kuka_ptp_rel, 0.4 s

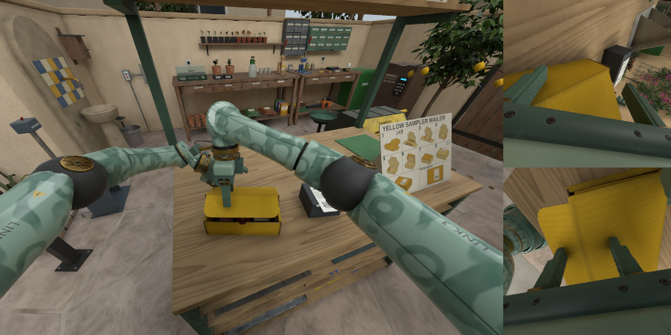R joints 94 -9 -74 52 133 -132 20, 514 68 156, -18 0 -98, 98 0 -18, 62. L joints 98 16 -126 43 -17 68 150, 648 59 96, 2 -83 -56, -1 -56 83, 110. Torso joints 285. Base. Head 0 37. Camera 174 1 514, 80 0 -60, 0 -100 0

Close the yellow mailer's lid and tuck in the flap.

R: PTP_REL {A1 -2.80, A2 5.29, A3 -1.93, A4 18.09, A5 -19.84, A6 9.36, A7 3.82}
R: GRIP(45.3)
L: PTP_REL {A1 0.01, A2 0.11, A3 0.02, A4 0.05, A5 -0.01, A6 0.07, A7 -0.07}
L: GRIP(110.0)
